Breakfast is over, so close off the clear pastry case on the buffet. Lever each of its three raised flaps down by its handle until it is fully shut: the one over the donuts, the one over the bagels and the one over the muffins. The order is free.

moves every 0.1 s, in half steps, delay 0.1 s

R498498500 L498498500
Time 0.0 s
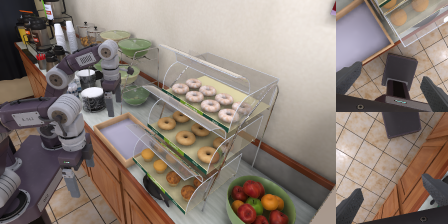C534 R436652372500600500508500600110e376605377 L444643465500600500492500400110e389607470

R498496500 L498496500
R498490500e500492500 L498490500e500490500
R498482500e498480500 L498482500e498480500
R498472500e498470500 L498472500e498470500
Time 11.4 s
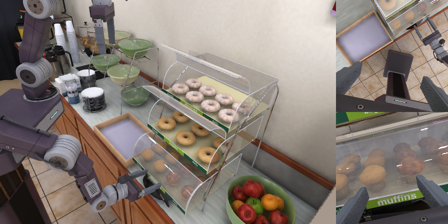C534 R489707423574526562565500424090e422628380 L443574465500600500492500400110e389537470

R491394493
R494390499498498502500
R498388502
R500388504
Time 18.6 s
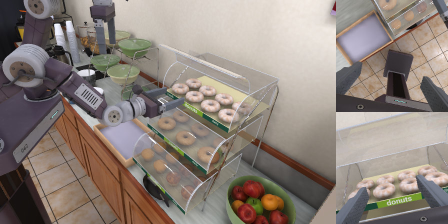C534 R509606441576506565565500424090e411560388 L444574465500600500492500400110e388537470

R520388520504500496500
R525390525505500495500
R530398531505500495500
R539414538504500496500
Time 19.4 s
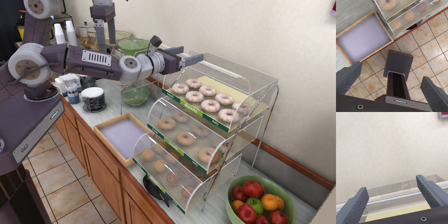C534 R525571454576501565565500424090e410561393 L444574466500600500492500400110e388537470

R512500513
R502500504
hold
hold
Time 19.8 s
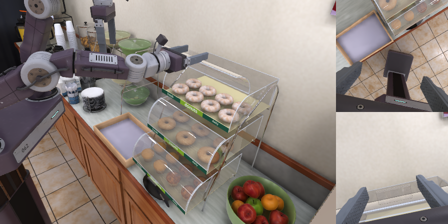C534 R528571457576501565565500424090e414568395 L444574466500600500492500400110e388537470

R496500498500500498461
hold
R498500500
hold
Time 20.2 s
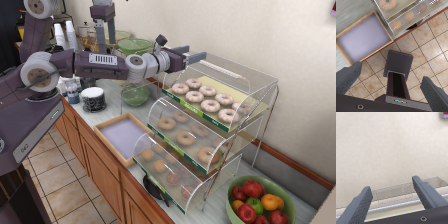C534 R528571456576500565565500424061e414568395 L444574466500600500492500400110e388537470

hold
hold
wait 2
R485512492500500502500
R474528483498500502500
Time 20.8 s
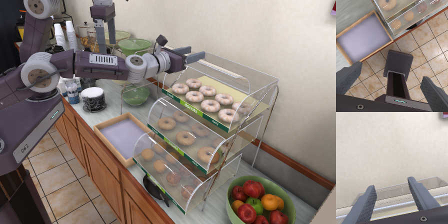C534 R528571456576500565565500424060e414568395 L444574465500600500492500400110e388537470

R463552472495500507500
R458572469493500509500
R463590472491498509500
R469600479491498509500
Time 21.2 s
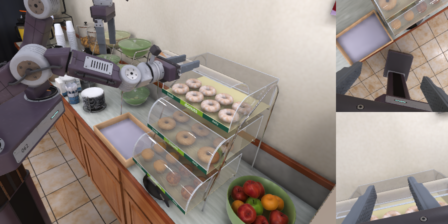C534 R522580451576502565565500424060e410561393 L444574465500600500492500400110e388537470

R480606488491500511500
R492606499491500509500
R503602508491500509500
R512596515491500509500
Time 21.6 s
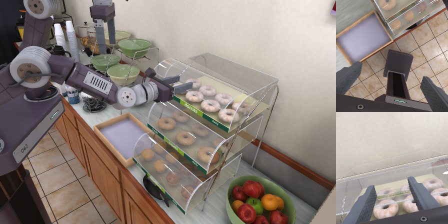C534 R518601448576508564565500424060e412564392 L444574465500600500492500400110e388537470

R516582520493500509500
R521572524493500509500
R519556522493500507500
R516542520495500507500
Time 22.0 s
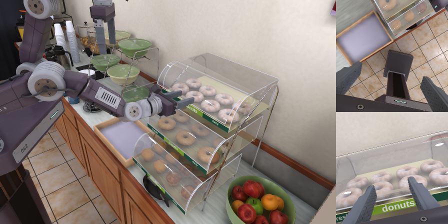C534 R523618452575513564565500424060e418576395 L444574465500600500492500400110e389537470

R512532517
R510526513496500504500
R510522513
R510522515
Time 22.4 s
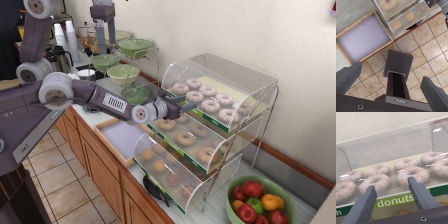C534 R527624455575515564565500424060e421584397 L444574465500600500492500400110e388537470

R510520513
hold
hold
R507518511
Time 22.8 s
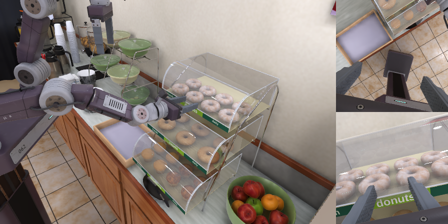C534 R527625456575516564565500424060e422588397 L442573464500600500492500400110e389537470

hold
R505514507496500502520
R498508504
R494504501498500502530
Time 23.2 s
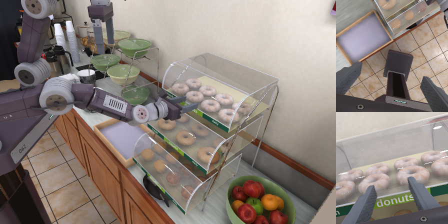C534 R527625456575516564565500424060e422587397 L443574465500600500492500400110e389537470

hold
hold
hold
R484490486498500502500
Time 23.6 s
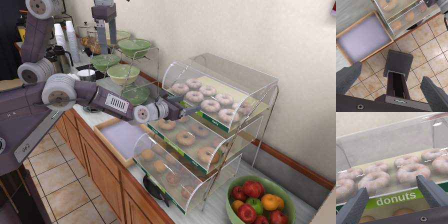C534 R527626456575517564565500424090e421585397 L444574466500600500492500400110e388537470

R471488473
R453484457496500504520
R437478445495500507500
R428476436493500507500
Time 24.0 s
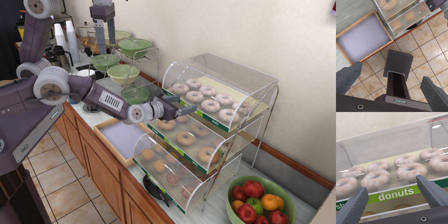C534 R522624451575519563565500424090e419576395 L444574465500600500492500400110e388537470

R428476438493498507500
R437478445495498507500
R451484457496500504500
R469490473496500504500
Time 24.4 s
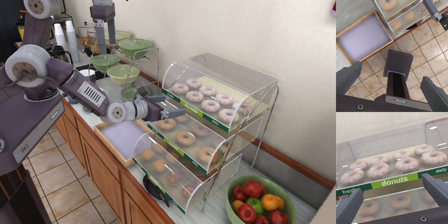C534 R507619440574526563565500424110e410560388 L444574466500600500492500400110e388537470

R487496489
hold
hold
hold
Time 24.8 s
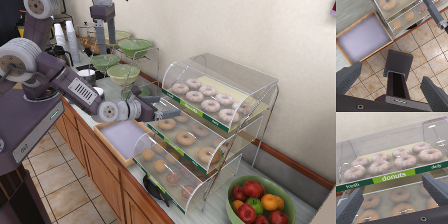C534 R504618436573528562565500424110e407556387 L444574465500600500492500400110e389537470

hold
hold
R496498496
R496498496
